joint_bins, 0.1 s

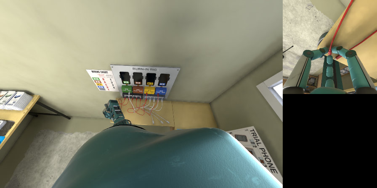R joints 1 23 50 38 -68 106, 476 55 18, -18 -1 -98, -44 -89 9, 15, tips 0 -13 153, 12 7 153, -17 10 152. Torso joints 828. Base. Head -30 57. Camera 90 -34 909, 47 -27 -84, -49 -87 0

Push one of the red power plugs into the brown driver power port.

128 128 128 128 128 128 0 128 129 128 127 127 127 129 127 127 128 128 128 128 128 128
